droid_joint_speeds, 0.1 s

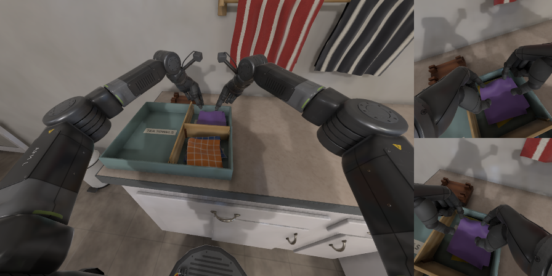R joints 97 9 -86 52 90 -62 55, 647 43 101, -20 48 -85, 97 1 -22, 19, tips 15 23 124, 15 70 125, 7 44 74, -10 40 66, -22 39 60. L joints 93 28 -76 61 87 -70 45, 645 118 101, -20 -44 -88, -97 -1 23, 19, tips 15 -23 124, 15 -70 126, 7 -44 74, -10 -40 66, -21 -39 60. Torso joints 300. Base. Head 8 42. Camera 95 12 429, 71 10 -70, 14 -99 0

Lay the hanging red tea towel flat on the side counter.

[0.25, 0.08, -0.22, 0.20, 0.07, 0.12, 0.13, 0.80, 0.000, 0.000, 0.000, 0.000, 0.000, 0.000, 0.000, 0.000, 0.000, 0.000, 0.000, 0.000, 0.000, 0.000, 0.000, 0.09, 0.13, 0.03, 0.29, -0.13, 0.10, 0.13, 0.80, 0.000, 0.000, 0.000, 0.000, 0.000, 0.000, 0.000, 0.000, 0.000, 0.000, 0.000, 0.000, 0.000, 0.000, 0.000, 0.003, 0.000, 0.000, 0.00, 0.00, 0.00]
